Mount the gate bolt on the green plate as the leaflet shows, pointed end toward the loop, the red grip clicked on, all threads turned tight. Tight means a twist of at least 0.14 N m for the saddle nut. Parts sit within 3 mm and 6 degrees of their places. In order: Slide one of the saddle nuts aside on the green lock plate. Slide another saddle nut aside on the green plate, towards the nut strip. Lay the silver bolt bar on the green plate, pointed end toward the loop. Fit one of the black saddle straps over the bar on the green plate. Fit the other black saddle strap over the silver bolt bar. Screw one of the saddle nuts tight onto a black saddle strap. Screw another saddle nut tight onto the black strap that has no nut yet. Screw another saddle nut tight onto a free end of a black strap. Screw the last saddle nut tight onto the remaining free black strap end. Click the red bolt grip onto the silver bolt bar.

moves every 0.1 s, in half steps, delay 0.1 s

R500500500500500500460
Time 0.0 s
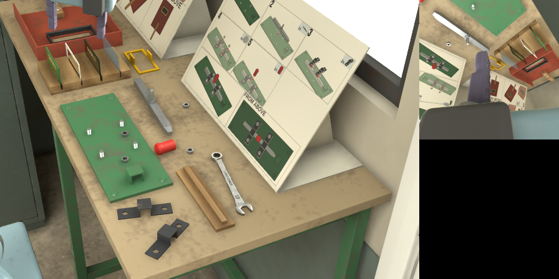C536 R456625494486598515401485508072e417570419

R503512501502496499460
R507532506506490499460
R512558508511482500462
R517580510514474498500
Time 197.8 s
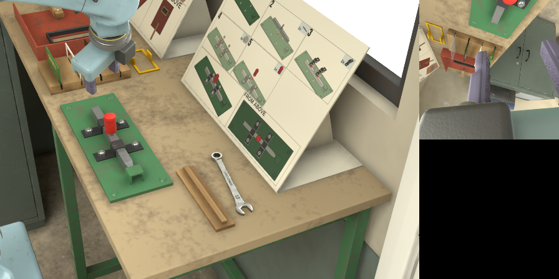C536 R460644496490591539444527422050e416570416

hold
hold
hold
hold
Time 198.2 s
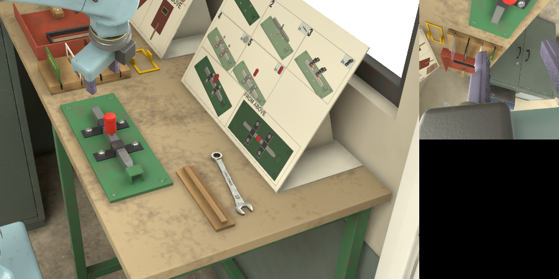C536 R460644496490591539444527422050e416570416

done
